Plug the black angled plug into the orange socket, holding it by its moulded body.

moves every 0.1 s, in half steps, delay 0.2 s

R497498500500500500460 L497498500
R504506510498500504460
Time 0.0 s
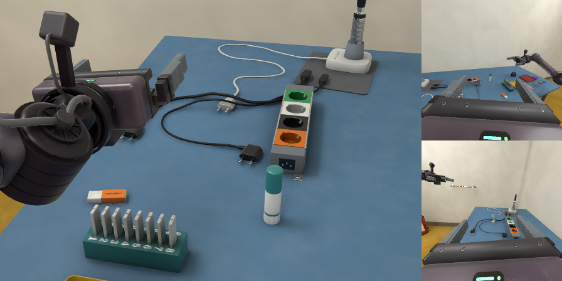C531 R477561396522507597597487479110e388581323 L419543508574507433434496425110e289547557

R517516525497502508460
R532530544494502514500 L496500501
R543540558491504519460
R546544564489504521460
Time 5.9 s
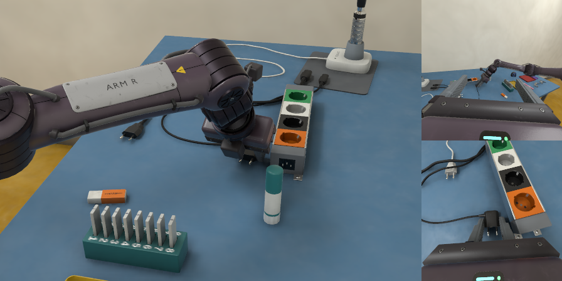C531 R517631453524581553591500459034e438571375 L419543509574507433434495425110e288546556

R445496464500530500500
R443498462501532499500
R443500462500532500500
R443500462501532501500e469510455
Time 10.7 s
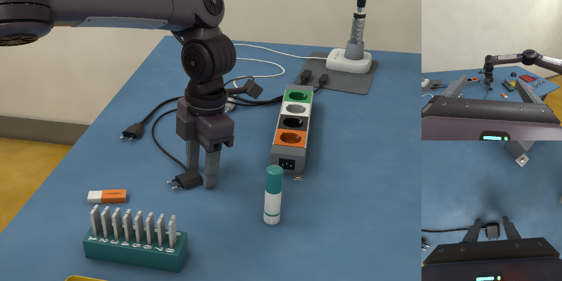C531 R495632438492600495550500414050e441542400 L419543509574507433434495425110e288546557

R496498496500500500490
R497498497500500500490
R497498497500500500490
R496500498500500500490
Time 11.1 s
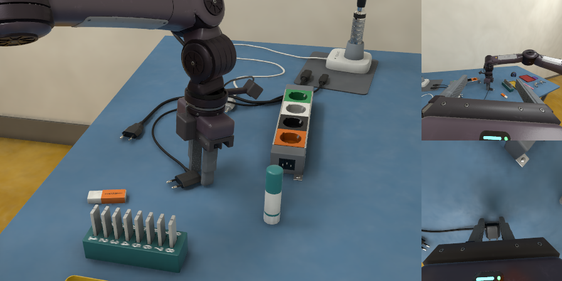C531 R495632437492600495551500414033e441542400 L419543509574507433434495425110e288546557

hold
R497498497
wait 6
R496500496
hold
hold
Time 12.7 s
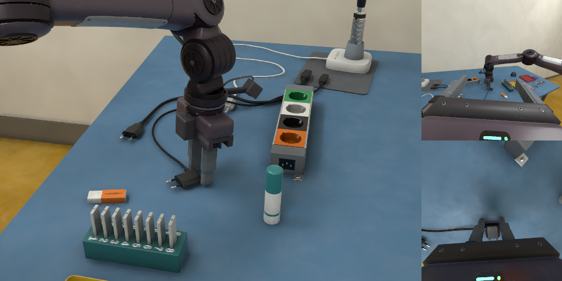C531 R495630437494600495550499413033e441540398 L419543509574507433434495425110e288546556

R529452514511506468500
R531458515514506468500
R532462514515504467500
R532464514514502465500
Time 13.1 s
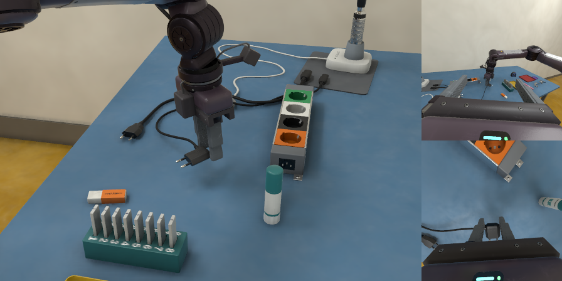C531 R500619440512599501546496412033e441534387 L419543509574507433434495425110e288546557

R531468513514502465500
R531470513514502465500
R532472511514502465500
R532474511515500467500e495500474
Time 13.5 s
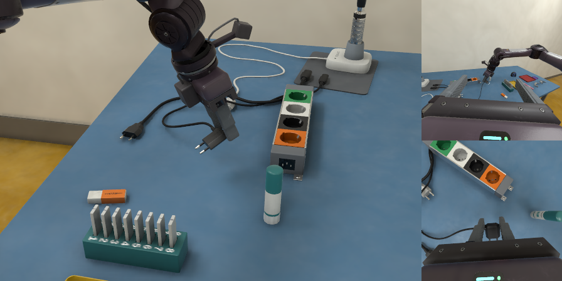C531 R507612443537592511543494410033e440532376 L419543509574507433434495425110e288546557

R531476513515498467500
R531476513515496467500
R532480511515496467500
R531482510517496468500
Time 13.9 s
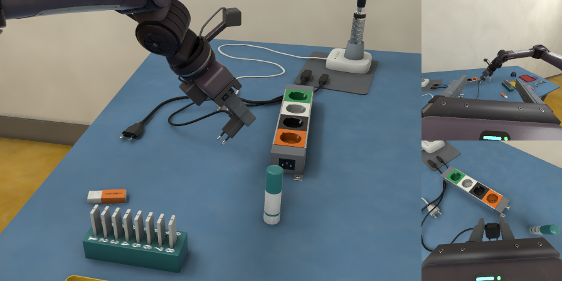C531 R515606446559578520541493409033e439532368 L419543509574507433434495425110e289547557

R531484510517494468500
R531484510518492467500
R531486510520492468500
R531490510520492468500
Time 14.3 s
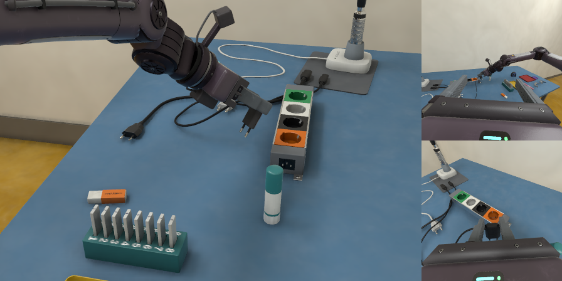C531 R522602449575558531542493410033e438535363 L419543509574507433434495425110e289546557

R529496508520492468500e504538502
R529502508520490471500e507546507
R528508507521490473500e508556517
R525514507519490474500e507560526
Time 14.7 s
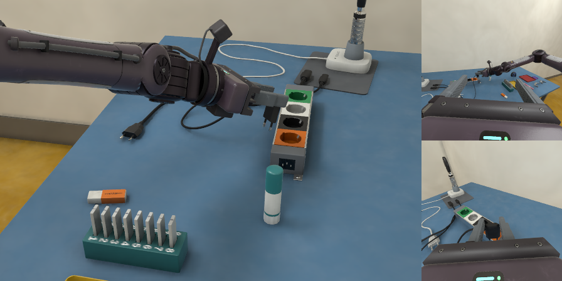C531 R529601452584534542546496411033e438542360 L419543509574507433434495425110e289546557

R518516505515492478500e506550530
R511510503511494485500e505536526
hold
R499498499503498497500
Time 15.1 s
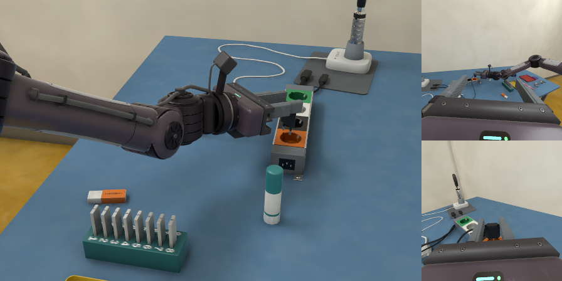C531 R535604453585512551551498414033e439553364 L419543508574507433434495425110e289546557

R497496500
hold
hold
hold
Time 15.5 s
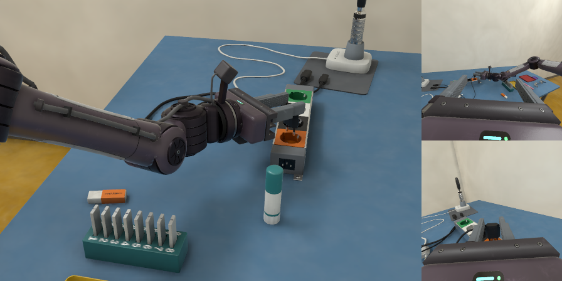C531 R536604453585508553553499415033e439555366 L419543508574507433434495425110e288546557

R500498500
hold
hold
R497498500
hold
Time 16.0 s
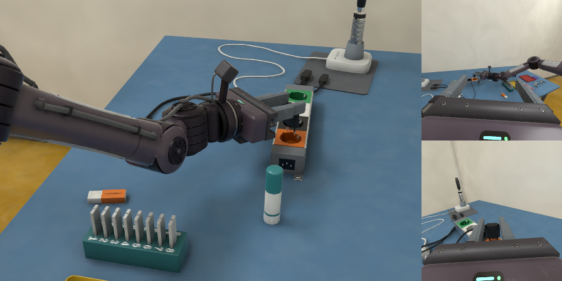C531 R536604454585508553553499415033e439555366 L419543509574507433434495425110e289546557

hold
R499510499
R500524500501500501500
R500528500
R500522497
R497518497
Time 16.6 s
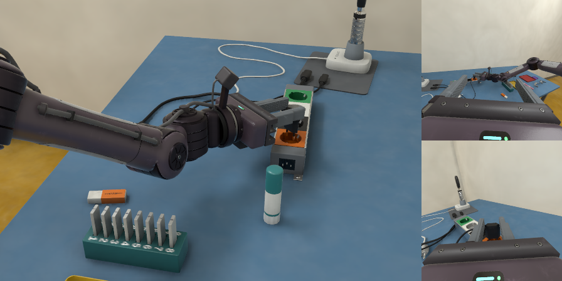C531 R536608454584508553553500415033e439557367 L419543508574507433434495425110e289546557

R496514498
R496512498
R497512497
hold
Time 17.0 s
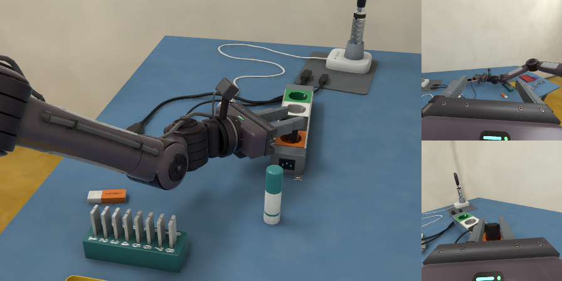C531 R536612454585508553553500415033e439559369 L419543508574507433434495425110e289546557

hold
hold
R497514497
R497524497
R497532497
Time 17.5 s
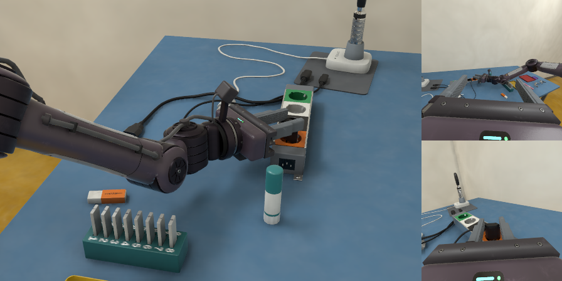C531 R536612454585507553553500415033e439560369 L419543509574507433434495425110e289547557

R497530497
R494532497
R494536497
R494536497
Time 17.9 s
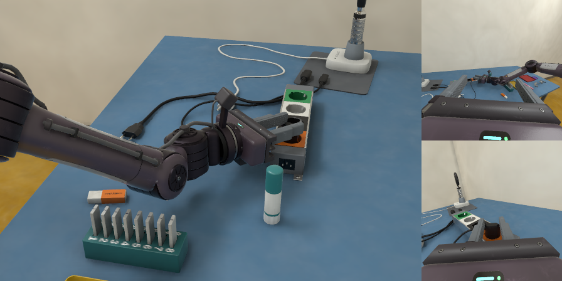C531 R536614454585505553553500415033e439563371 L419543509574507433434496425110e289547557

hold
R496526496
R499510499
R499500499
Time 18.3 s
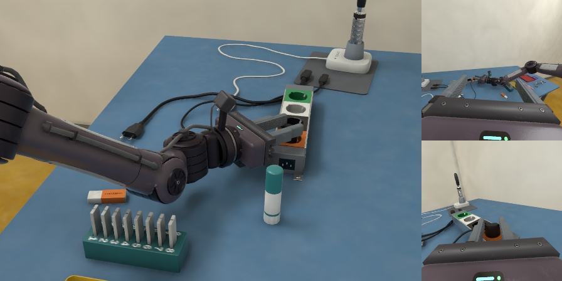C531 R536616454585505553553500415033e439564372 L419543509574507433434496425110e289547557

R499494499
R499492499
hold
hold
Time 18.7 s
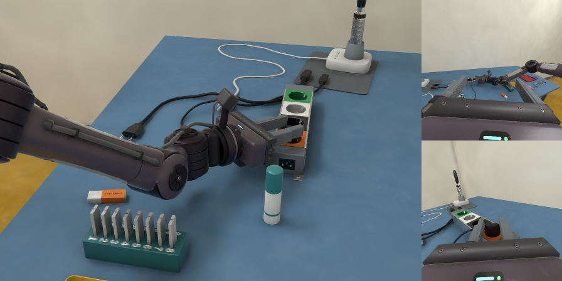C531 R536616454584508553553500415033e439562370 L419543509574507433434495425110e289547557

R499494499500502500515
R499498499
hold
R499494499
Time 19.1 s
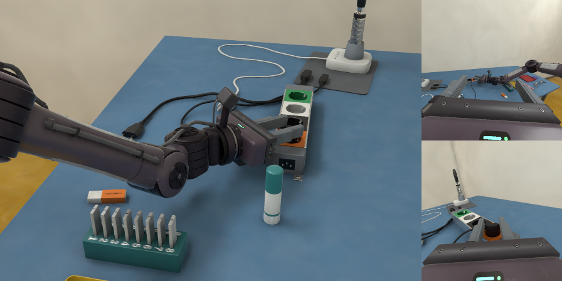C531 R536616454585509552553500415033e439562370 L419543509574507433434495425110e288546557

R494478497
R488462492e501472483
R475442485
R463432477
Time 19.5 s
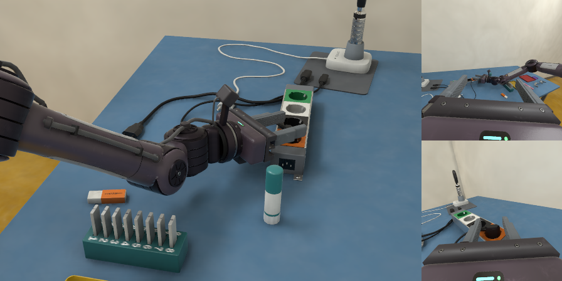C531 R536614454585509552552500415048e439561369 L419543509574507433434495425110e288546557

R459430473
R461434476
R470448482
R481466488
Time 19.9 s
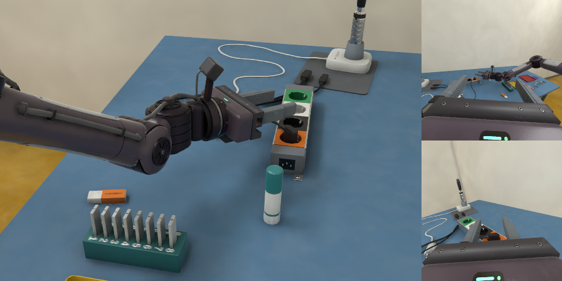C531 R529600449585509552552500415048e437552358 L419543508574507433434495425110e288546557

R489482494
hold
hold
hold
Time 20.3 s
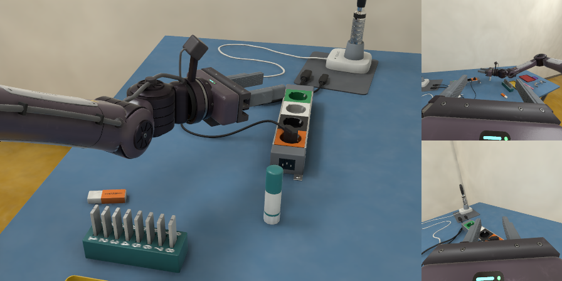C531 R525592446585509552552500415048e433548351 L419543508574507433434495425110e289546557

hold
hold
hold
hold
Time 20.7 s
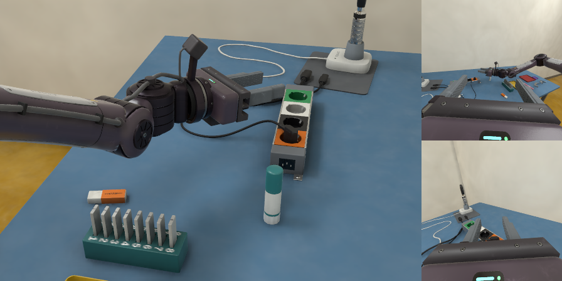C531 R525592447585509552552500415048e433548350 L419543509574507433434495425110e289546557

hold
hold
hold
hold
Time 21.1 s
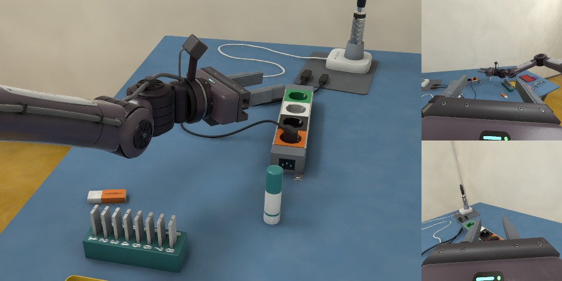C531 R525592447585509552552500415048e433548351 L419543508574507433434495425110e289546557

done
